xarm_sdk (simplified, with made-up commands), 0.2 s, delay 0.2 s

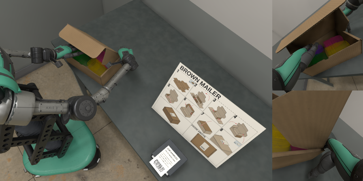R 578 -59 875, 8 20 -98, 39 89 21, 96, tips 15 -13 123, 21 106 124, 4 106 125, -13 107 121, -28 105 102. L 342 65 924, 18 -1 -98, -93 -34 -17, 31, tips 59 -102 75, 27 -142 98, 4 -152 103, -18 -142 101, -39 -119 90. Base. Camera 198 -655 1794, 31 38 -87, 79 -61 2
right.set_servo_cartesian([577.6, -59.4, 875.1, 167.6, -0.3, 156.4])
right.set_gripper_position(850)
right.move_thumb(14.6, -12.6, 122.6)
right.move_index(21.0, 105.9, 124.2)
right.move_middle(4.1, 106.0, 125.3)
right.move_ring(-12.8, 106.8, 121.4)
right.move_little(-28.0, 104.5, 102.0)
left.set_servo_cartesian([341.6, 65.1, 924.1, -170.2, -4.2, -70.7])
left.set_gripper_position(271)
left.move_thumb(58.7, -101.8, 75.4)
left.move_index(26.8, -142.3, 98.1)
left.move_middle(4.1, -152.5, 102.6)
left.move_ring(-17.5, -141.6, 100.5)
left.move_little(-39.2, -119.4, 89.6)
base.move(0.0, 0.0, 0.0)

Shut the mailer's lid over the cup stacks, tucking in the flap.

right.move_thumb(14.7, -12.6, 122.6)
right.move_index(21.0, 106.1, 124.0)
right.move_middle(4.1, 106.2, 125.2)
right.move_ring(-12.8, 106.2, 121.5)
right.move_little(-28.0, 104.9, 102.5)
left.set_servo_cartesian([364.4, 75.0, 911.9, -171.0, -3.8, -68.4])
left.set_gripper_position(265)
left.move_thumb(55.4, -104.4, 73.9)
left.move_index(26.8, -143.8, 96.3)
left.move_middle(3.9, -153.1, 101.8)
left.move_ring(-17.7, -145.0, 97.2)
left.move_little(-39.8, -122.0, 86.1)
base.move(-0.1, 0.0, 0.0)
